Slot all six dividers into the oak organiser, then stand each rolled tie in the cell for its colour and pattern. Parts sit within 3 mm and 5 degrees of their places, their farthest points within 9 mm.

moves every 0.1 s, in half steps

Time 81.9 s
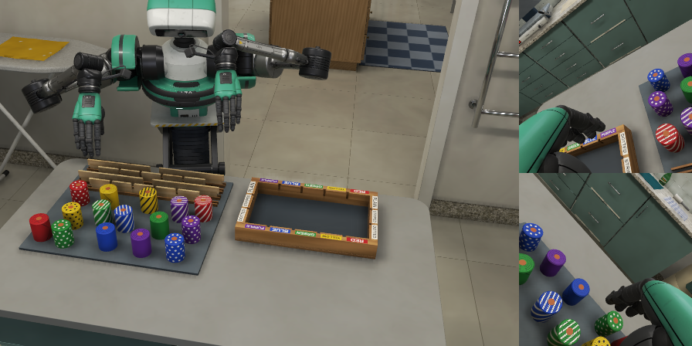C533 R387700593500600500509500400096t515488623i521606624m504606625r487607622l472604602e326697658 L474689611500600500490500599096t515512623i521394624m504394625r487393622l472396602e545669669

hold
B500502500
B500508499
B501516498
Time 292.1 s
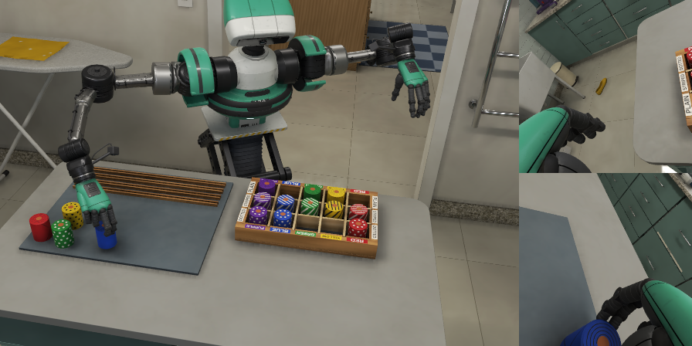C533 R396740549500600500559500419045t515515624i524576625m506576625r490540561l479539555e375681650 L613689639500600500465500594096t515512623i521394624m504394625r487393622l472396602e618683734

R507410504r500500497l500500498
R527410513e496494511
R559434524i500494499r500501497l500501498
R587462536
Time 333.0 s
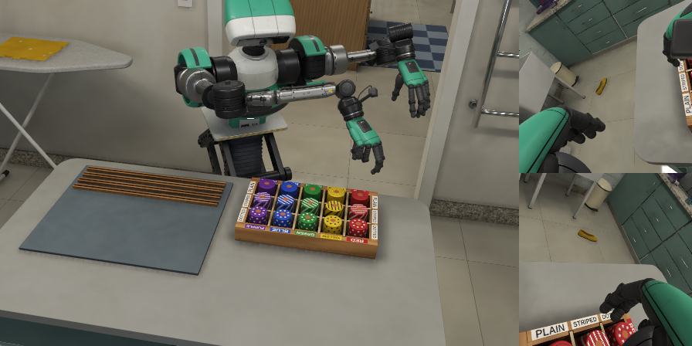C533 R579713593500600500558500418070t515504624i524589625m506589625r490541566l478540559e480675613 L613689639500600500465500594096t515512623i521394624m504394625r487393622l472396602e618683734

Rr500499501l501499501
hold
hold
hold
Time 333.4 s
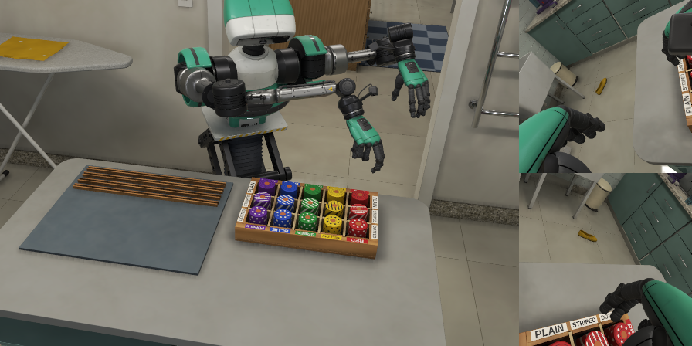C533 R579713593499600500558500419070t515504624i524589625m506589625r490540566l479539560e480674613 L613689639500600500465500594096t515512623i521394624m504394625r487393622l472396602e618683734

hold
hold
hold
hold
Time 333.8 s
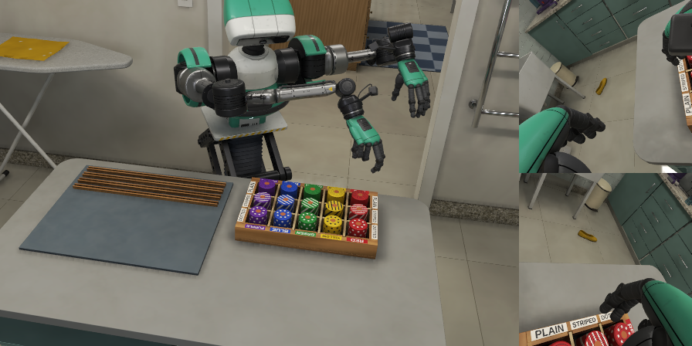C533 R579713593499600500558500419070t515504624i524589625m506589625r490540566l479539560e480674613 L613689639500600500465500594096t515512623i521394624m504394625r487393622l472396602e618683734

hold
hold
hold
hold
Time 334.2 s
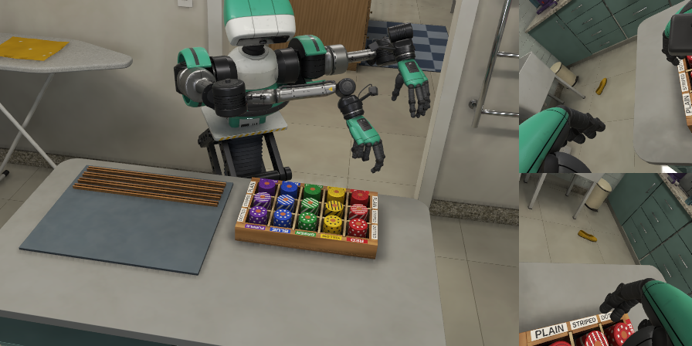C533 R579713593499600500558500419070t515504624i524589625m506589625r490540566l479539560e480674613 L613689639500600500465500594096t515512623i521394624m504394625r487393622l472396602e618683734

done
